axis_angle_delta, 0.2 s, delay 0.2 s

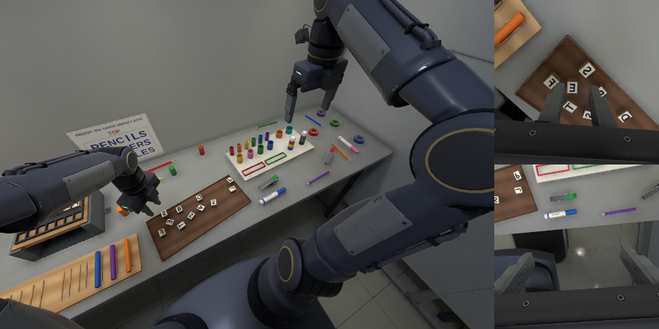R 336 -365 377, 0 0 -100, 0 -100 0, 110. L 427 104 109, 1 0 -100, 75 -66 0, 31. Base. Camera 41 -36 648, 58 -30 -76, -46 -89 0

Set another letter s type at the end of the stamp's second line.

right position: 0.0 0.0 0.0; rotation: -0.08 -1.00 0.05 0.1
left position: -3.1 -8.4 -3.9; rotation: 0.00 0.03 -1.00 9.3
base: 0.0 0.0 0.0
